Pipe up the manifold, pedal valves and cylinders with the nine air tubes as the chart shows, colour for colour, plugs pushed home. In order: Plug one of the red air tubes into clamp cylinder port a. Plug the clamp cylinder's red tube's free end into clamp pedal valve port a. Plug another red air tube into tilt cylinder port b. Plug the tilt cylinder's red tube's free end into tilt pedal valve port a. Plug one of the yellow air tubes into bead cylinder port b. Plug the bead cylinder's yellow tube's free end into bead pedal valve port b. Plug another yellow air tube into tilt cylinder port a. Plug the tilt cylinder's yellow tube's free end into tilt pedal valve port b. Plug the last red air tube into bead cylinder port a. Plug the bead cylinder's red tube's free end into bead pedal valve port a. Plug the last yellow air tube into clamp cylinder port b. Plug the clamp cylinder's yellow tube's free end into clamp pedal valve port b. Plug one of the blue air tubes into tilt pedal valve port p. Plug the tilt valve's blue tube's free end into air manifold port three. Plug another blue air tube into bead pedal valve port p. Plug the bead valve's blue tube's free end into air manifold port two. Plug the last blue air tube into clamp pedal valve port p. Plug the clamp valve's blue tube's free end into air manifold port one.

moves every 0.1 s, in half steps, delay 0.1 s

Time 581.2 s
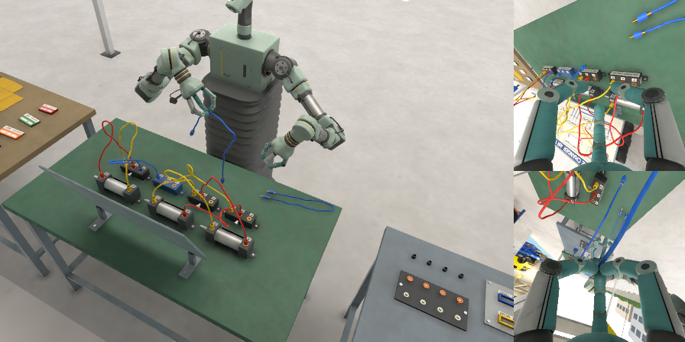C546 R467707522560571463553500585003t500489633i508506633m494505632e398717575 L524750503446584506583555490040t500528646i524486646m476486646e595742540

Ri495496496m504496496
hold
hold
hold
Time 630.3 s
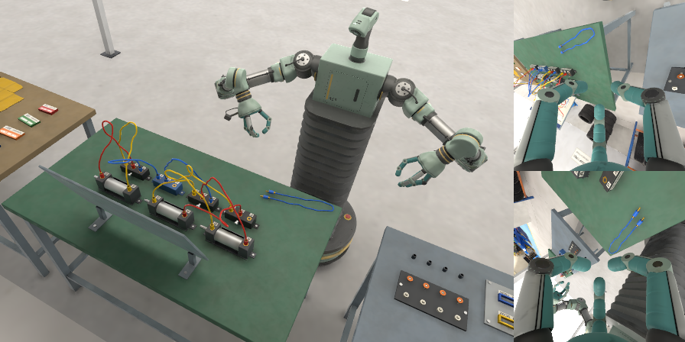C546 R518729518541576450529540587028t500478633i519511633m481511633e479728602 L646728465446584506583555491040t500528647i525486647m476486647e718724496

R553524481483434550500
R553524481484432548500
R553524481486432547500e508480438
R555524481486430547500
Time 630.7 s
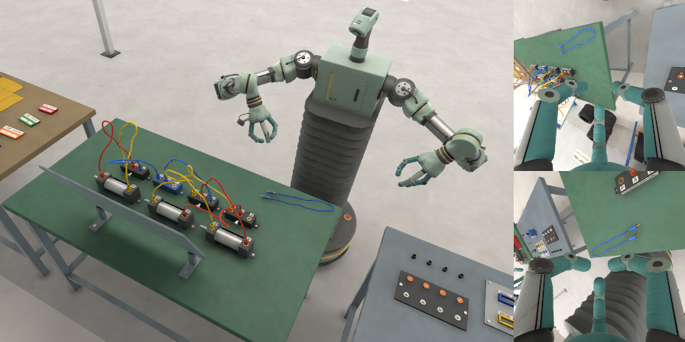C546 R526733515536583457485551585028t500478633i519511633m481511633e479724594 L646727465446584506583555491040t500528647i525486647m476486647e718724496

R555524481488430545500
R554524479489428544500
R552528479491428542500
R553532481492426539500
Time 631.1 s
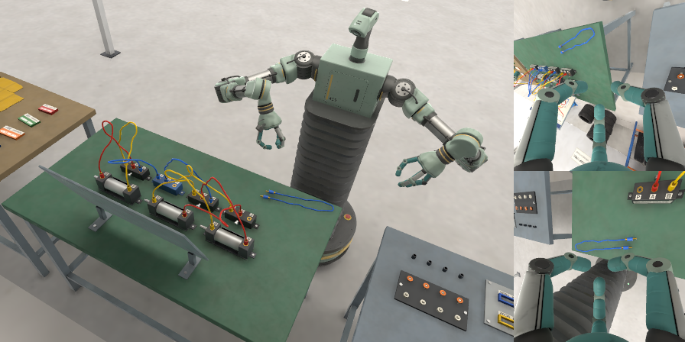C546 R533737512531588463447548570028t500478633i519511633m481511633e480720584 L646728465446584506583555491040t500528647i525486647m476486647e719724496

R553538481492426539500
R553542481494424537500
R553546481496424537500
R552550479497422534500
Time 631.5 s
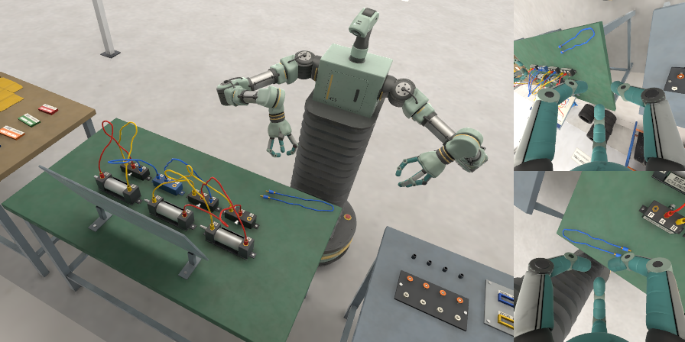C546 R542743509524593471415535540028t500478633i519511633m481511633e484716574 L646728465446584506583555491040t500528647i525486647m476486647e719724496

R552554479498422532500e539494431
R553558481500420531500
R553560481502420529500
R553562481503420526500
